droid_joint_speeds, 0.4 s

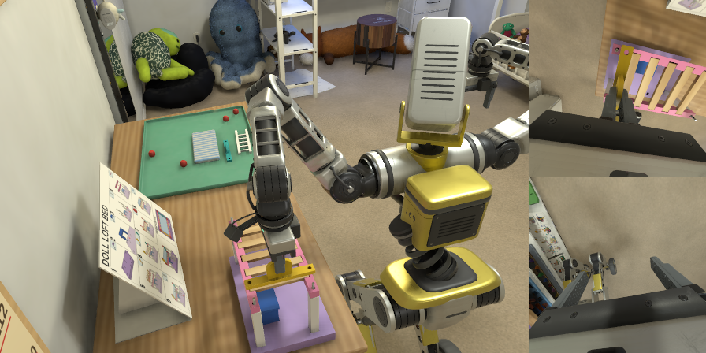R joints -5 115 28 116 -58 97 -145, 319 -338 221, 0 0 -100, 0 -100 0, 110. L joints 163 32 23 105 36 82 -79, -178 451 260, 0 0 -100, 100 0 0, 7. Torso joints 236. Base. Camera -741 564 913, 79 -14 -60, -23 -97 -8

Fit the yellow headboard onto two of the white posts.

[0.02, -0.01, 0.00, 0.01, 0.00, 0.01, 0.01, 0.00, 0.02, 0.00, -0.01, -0.01, 0.00, 0.00, 0.00, 1.00, 0.000, -0.035, 0.000, 0.000]
